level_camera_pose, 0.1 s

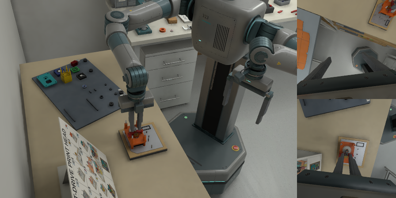R -14 949 909, 0 100 1, 94 0 33, 19. L 375 792 859, 0 100 0, -74 0 67, 128. Base. Camera 1043, 3 66 75, 100 -4 0
R497737477500600501594500533019 L594698465500600500426500567128 B500500500

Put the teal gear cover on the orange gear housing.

R495731479500600501594500534019
